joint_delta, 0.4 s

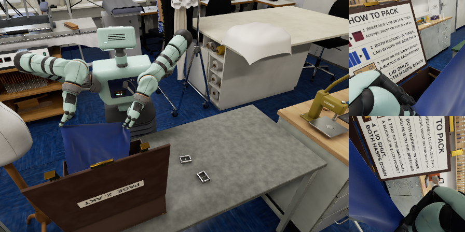R joints 140 68 -105 101 115 -106 74, 532 -254 421, 3 -55 -84, 100 5 0, 0, tips 5 44 101, 16 24 97, 2 48 109. L joints 148 47 -125 102 125 -21 79, 518 -40 346, -10 -54 -84, -99 16 1, 0, tips 10 -39 103, 18 -40 105, 3 -41 107. Torso joints 224. Base. Camera 1261 -24 935, -77 20 -61, 27 96 -2

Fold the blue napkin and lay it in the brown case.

R470529502541464539501500t512529481i499493495m503477487 L556452492491467372651500t509467478i496524486m502515491 B500500500
